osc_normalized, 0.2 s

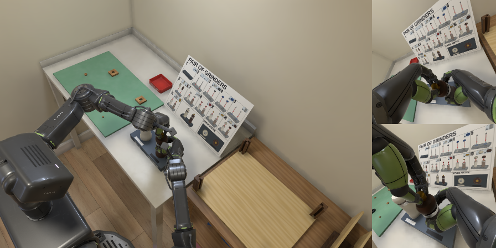R 519 94 109, -12 81 -57, 99 15 0, 41, tips 15 18 124, 23 74 125, 5 74 125, -10 43 56, -22 42 51. L 514 98 182, 0 0 -100, -91 -42 0, 11, tips 14 -35 124, 23 -60 125, 5 -61 125, -10 -43 56, -22 -42 51. Base. Camera 82 -447 1113, 46 44 -78, 75 -65 7

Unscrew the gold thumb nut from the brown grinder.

[0.000, 0.000, 0.000, 0.000, 0.000, 0.000, 0.45, 0.000, 0.000, 0.000, 0.000, 0.000, 0.000, 0.000, 0.000, 0.000, 0.000, 0.000, 0.000, 0.000, 0.000, 0.000, 0.001, 0.002, 0.001, -0.004, -0.018, 0.570, 1.00, -0.003, 0.025, 0.013, 0.002, -0.016, 0.007, 0.005, -0.006, 0.006, 0.000, 0.000, 0.000, 0.000, 0.000, 0.000, 0.000, 0.000, 0.000]
